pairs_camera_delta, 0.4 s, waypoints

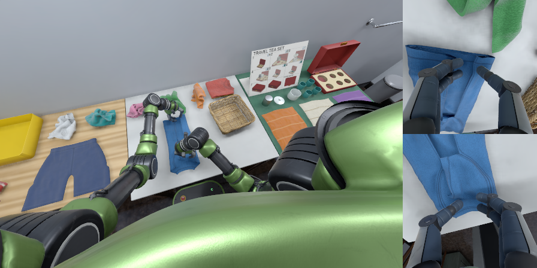R -85 118 771, 0 44 90, 100 -3 1, 24, tips 0 -21 146, 12 20 146, -12 20 146. L -161 -113 928, 17 39 91, 89 -46 4, 24, tips 0 21 146, 12 -20 147, -12 -20 146. Base. Camera 1602, 0 -44 -90

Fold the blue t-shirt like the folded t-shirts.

R: position x=+6 y=-5 z=+0 rotation rx=+0.0 ry=-0.1 rz=-0.5 grip=-2 thumb thumb_x=+0 thumb_y=+2 thumb_z=+0 index index_x=+0 index_y=-1 index_z=+0 middle middle_x=+0 middle_y=-1 middle_z=+0 | L: position x=+0 y=-1 z=-3 rotation rx=+0.1 ry=-0.1 rz=+0.1 grip=-3 thumb thumb_x=+0 thumb_y=-2 thumb_z=-1 index index_x=+0 index_y=+2 index_z=-1 middle middle_x=+0 middle_y=+1 middle_z=+0 | base forward=+0 left=+0 turn_left=+0.0
